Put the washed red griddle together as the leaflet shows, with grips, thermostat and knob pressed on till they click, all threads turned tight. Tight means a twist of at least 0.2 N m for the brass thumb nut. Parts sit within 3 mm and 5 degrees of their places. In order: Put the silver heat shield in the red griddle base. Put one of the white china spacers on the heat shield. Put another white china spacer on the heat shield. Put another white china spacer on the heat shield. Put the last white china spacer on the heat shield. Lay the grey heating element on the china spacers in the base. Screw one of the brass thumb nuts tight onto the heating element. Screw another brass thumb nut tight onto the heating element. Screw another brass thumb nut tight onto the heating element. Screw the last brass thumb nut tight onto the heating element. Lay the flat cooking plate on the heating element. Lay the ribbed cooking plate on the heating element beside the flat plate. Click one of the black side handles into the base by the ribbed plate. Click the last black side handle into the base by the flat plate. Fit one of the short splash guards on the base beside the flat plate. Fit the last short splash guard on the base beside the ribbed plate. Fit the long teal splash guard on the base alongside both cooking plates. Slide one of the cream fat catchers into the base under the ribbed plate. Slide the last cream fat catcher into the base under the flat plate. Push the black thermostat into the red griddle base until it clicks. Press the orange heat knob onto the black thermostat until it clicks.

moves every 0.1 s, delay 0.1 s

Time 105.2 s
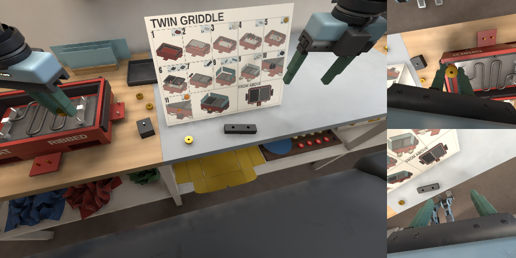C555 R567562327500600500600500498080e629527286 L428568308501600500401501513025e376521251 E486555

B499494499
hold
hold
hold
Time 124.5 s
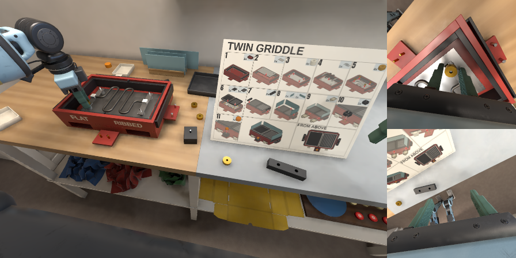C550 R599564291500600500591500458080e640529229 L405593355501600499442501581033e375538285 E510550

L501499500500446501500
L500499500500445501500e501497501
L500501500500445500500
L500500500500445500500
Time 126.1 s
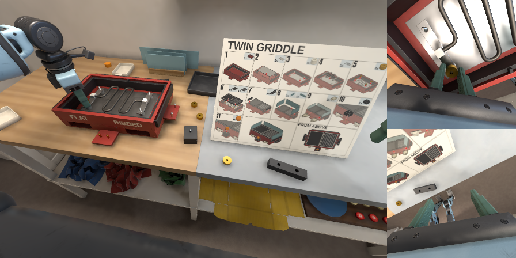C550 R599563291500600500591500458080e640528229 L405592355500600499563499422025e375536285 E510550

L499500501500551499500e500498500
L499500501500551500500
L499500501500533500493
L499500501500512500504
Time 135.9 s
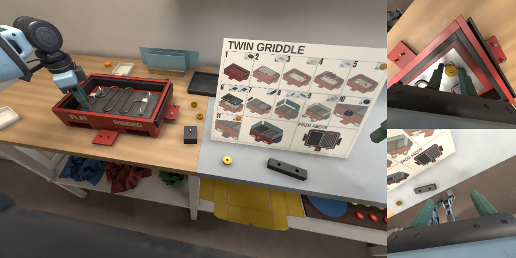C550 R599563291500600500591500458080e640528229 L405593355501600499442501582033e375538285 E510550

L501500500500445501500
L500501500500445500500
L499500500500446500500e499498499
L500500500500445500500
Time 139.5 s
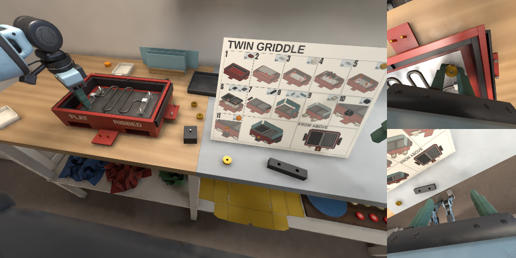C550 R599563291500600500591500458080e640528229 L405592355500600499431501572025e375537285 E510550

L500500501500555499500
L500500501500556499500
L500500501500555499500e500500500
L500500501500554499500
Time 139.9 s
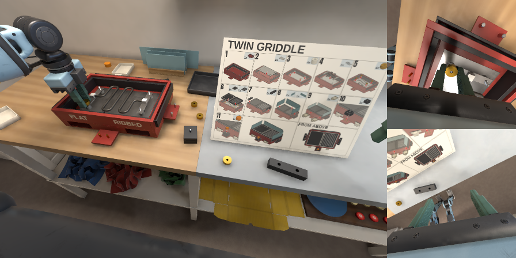C550 R599563291500600500591500458080e640528229 L405592355500600499508501600025e375538285 E510550

L500500501500554499500
L500500501500555499500e500500500
L500500501500555499500
L500500501501555499500
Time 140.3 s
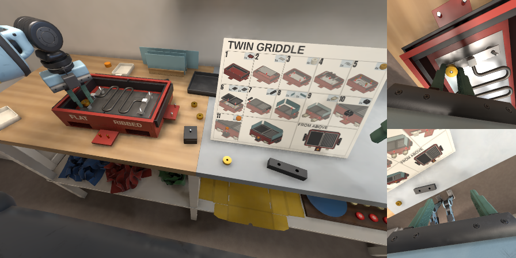C550 R599563291500600500591500458080e640528229 L405592355500600499578501562025e375538285 E510550

L500500501501548499510e499499499
L500500501500509500508
L500500500500468500500
L500500500500448500500e500498500
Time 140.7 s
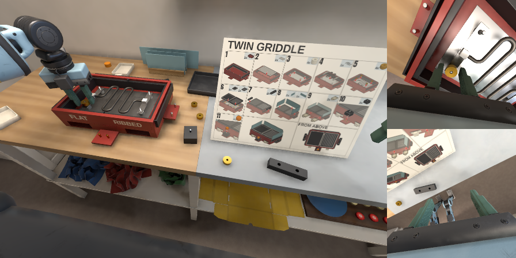C550 R599563291500600500591500458080e640528229 L405592355500600499595500530033e375538285 E510550

L500500500500445501500
L500500500500445501500
L500501499500445500500
L500500500500445500500e499499499
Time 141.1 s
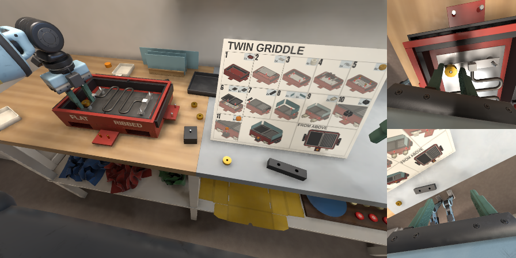C550 R599564291499600500591500458080e640529229 L405593355500600499542501591033e375538285 E510550

L500500500500445501500
L500499500500445501500
L500499500500445500500e500497500
L500500500500446500500
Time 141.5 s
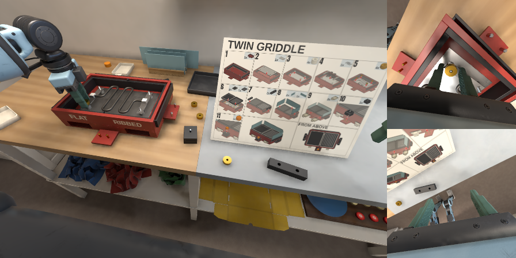C550 R599563291500600500591500458080e640528229 L405592355500600499470501595033e375537285 E510550

L500500500500449500500
L500501500499468500500
L500500500500488500500
hold
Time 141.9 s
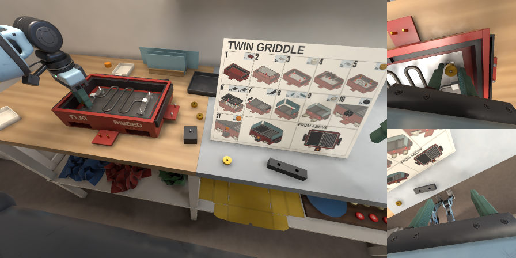C550 R599564291500600500591500458080e640528229 L405592355501600499417501555033e375538285 E510550

hold
L500500500500524500467
L500500500500547500500e500498500
L500500500500554500500
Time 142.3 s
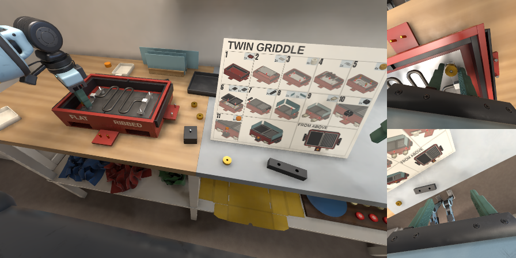C550 R599563291500600500591500458080e640528229 L405592355501600499424501565032e375538285 E510550

L499500501500552500500
L499500501500539500500
L499500501500526500500
L499500501500519500500e501497501
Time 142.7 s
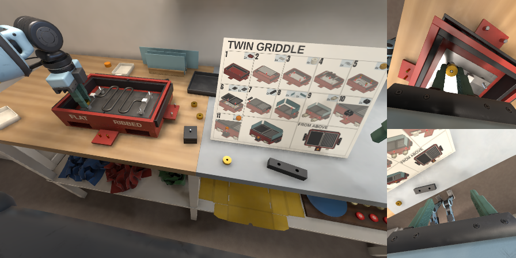C550 R599563291500600500591500458080e639528229 L405592355500600499491501600023e375538285 E510550

L499500501500518500500
L499500501500518500500
L499500501500518500500
L499500501500518500500
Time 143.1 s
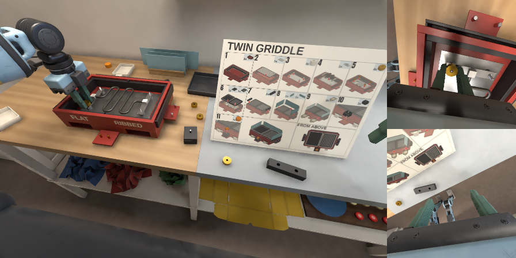C550 R599564291499600500591500458080e640529229 L405593355500600499519501598023e375538285 E510550

L499500501500518500500
L499500501500518500500
L499500501500518500500
L499500502500518500500
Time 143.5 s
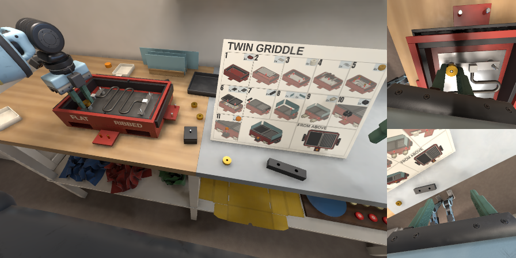C550 R599564291500600500591500458080e640529229 L405593355500600499546501589023e375539285 E510550

L499500502500518500500
L499500502501518500500e499497499
L499500502501518500500
L499500502500518500500
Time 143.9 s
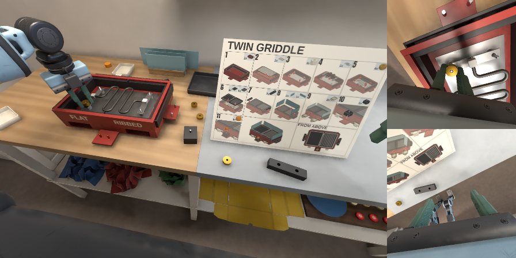C550 R599564291500600500591500458080e640529229 L405593355500600499566501575023e375538285 E510550

L499500502500518500500
L499500502501518500500
L499500502501518500500
L499500502501518500500
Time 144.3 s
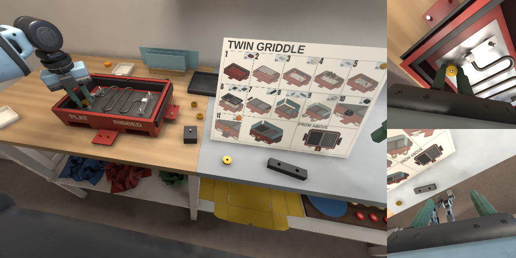C550 R599563291500600500591500458080e639528229 L405592355500600499586501551023e375538285 E510550

L499500502501518500500
L499500502501518500500
L499500502501518499500e500496500
L499500502501514499500
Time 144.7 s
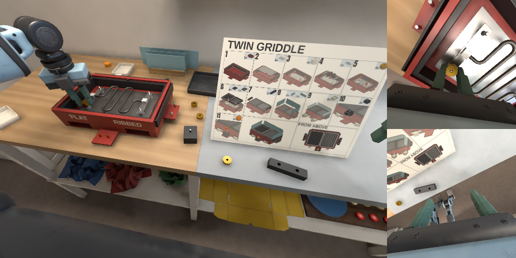C550 R599563291500600500591500458080e639528229 L405592355500600499596500526023e375538285 E510550

L500500502501509500500
L500500502500507500500
L500500500500499500500
hold
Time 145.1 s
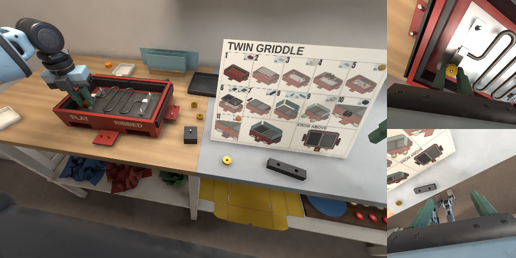C550 R599564291500600500591500458080e640529229 L405593355500600499599500514023e375538285 E510550

hold
hold
hold
L500500501500499500514
hold
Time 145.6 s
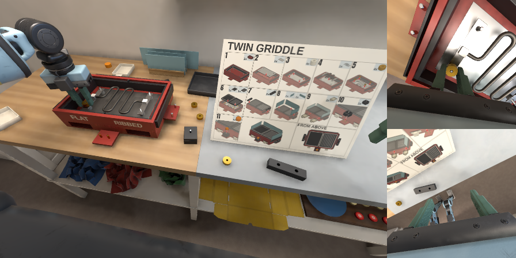C550 R599564291500600500591500458080e640529229 L405593355500600499599500517024e375538285 E510550

hold
hold
L500499499
L500487499
L501472499500500500503
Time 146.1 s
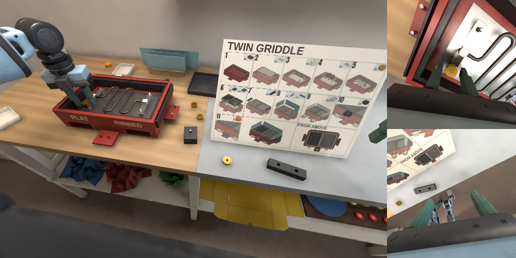C550 R599564291500600500591500458080e640529229 L405593355500600499599500517037e375538285 E510550

L512467496500498500500
L526471490500496500500
L538480485500494500500e505489505
L546488482500492500500e508492506
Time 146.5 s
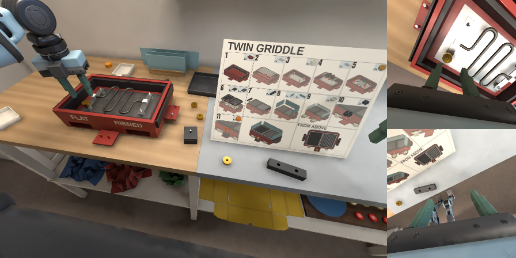C550 R599564291500600500591500458080e640529229 L409582354500600499598500519040e376535286 E510550

L550493481500491500500e511495510
L551497480500491500500e513494511
L551497480500491500500
L550499480500491500500
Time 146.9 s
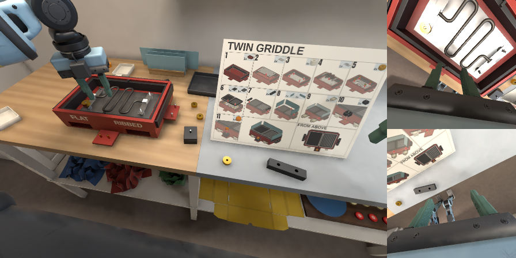C550 R599564291500600500591500458080e640529229 L429577346500600499595500531040e380531289 E510550

L550502481500492500500
L551503480500492500500
L551504480500491499500e527495517
L550506480500491499500e528494516
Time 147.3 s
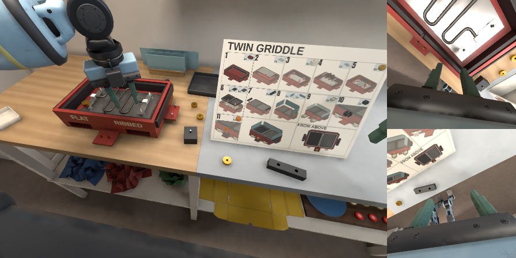C550 R599564291500600500591500458080e640529229 L454577336499600500590501544040e389530297 E510550

L549507480500491500500e532497517
L549508481500491500500e536499517
L550510481500492499500e537498515
L550512481500492499500e540499514
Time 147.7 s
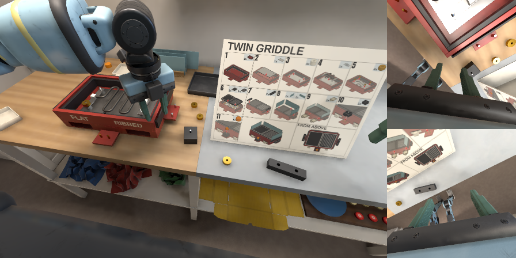C550 R599564291500600500591500458080e640529229 L477580328500600500583500556040e404528304 E510550

L549513481500491500500e543502512
L548515481500491500500e543503510
L548516481500492500500
L548517482500492499500
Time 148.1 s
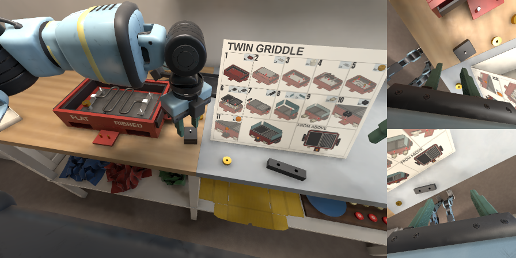C550 R599564291500600500591500458080e640529229 L499586319500600500575500567040e423529310 E510550

L546519482500492499500
L543519483500493500500e542509500
L535517486500495500500e536506498
L525512491501496499500
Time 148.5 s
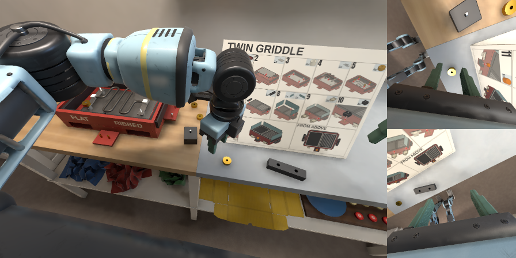C550 R599564291500600500591500458080e640529229 L519594311500600499566501575040e443532311 E510550

L513506495501497499500
L503502498500499500500
L500500500
hold
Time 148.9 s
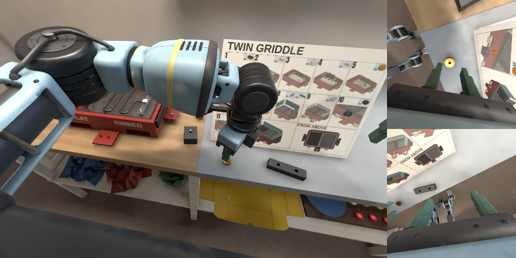C550 R599564291500600500591500458080e640529229 L526597309500600500563500578040e450534311 E510550

L500501500
L499508499
L498517497500501500500
L498519497
L499516499
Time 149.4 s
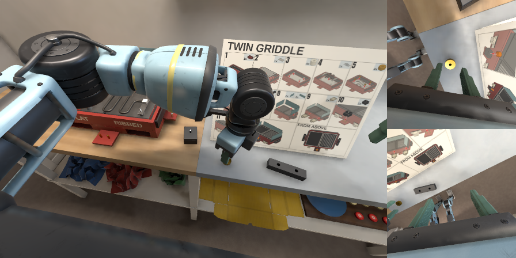C550 R599564291500600500591500458080e640529229 L526600308500600500563500578040e450536311 E510550

L500514500
L500513500
L500508500
L500503500
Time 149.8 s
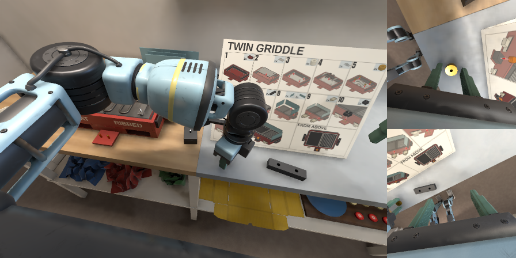C550 R599564291500600500591500458080e640529229 L525608308500600500564500577040e450540311 E510550

hold
L500500500500500500460
hold
hold
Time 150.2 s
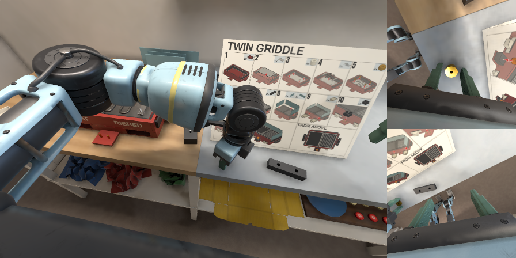C550 R599564291500600500591500458080e640529229 L525608308500600500564500577033e450540311 E510550

hold
hold
hold
L498488502500499500500
L493476505500497500500e490485501
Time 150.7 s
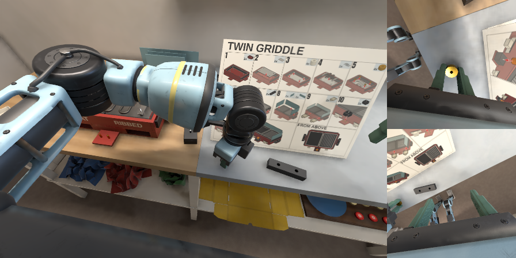C550 R599564291500600500591500458080e640529229 L525608308500600500564500577025e450540311 E510550

L482470511500491500500e481479501
L471469519500485500500e469480501
L463470524500482499500e462482500
L459476524499481500500
